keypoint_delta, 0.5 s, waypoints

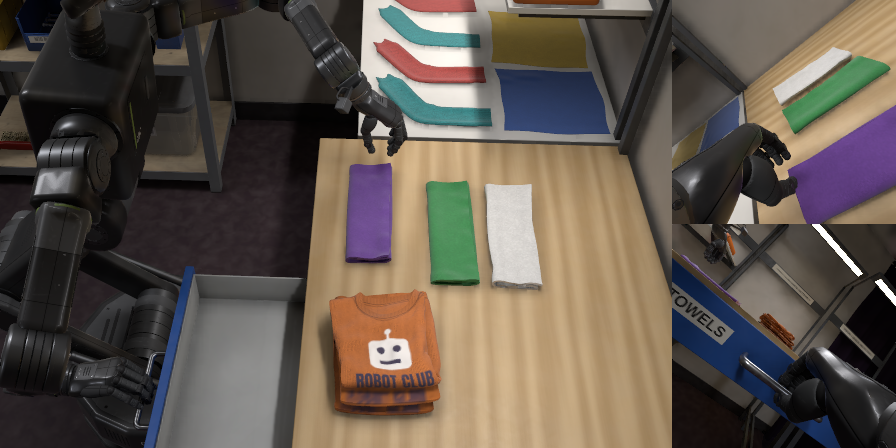R -363 1289 761, 73 68 -6, 68 -73 1, 0, tips 16 39 123, 21 51 125, 3 50 124, -12 53 122, -29 52 109. L 95 1115 1251, -3 100 -5, -100 -3 5, 25, tips 15 -27 124, 21 -67 125, 4 -67 125, -13 -67 122, -28 -69 109. Base. Camera 2009, 0 74 68, 100 0 0

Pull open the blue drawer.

R486498502499500501499500501t506539477i498478488m501491495r501494497l502498499 L500500501500500499500500499t500500500i500500500m500500500r500501500l500500500 B500500500
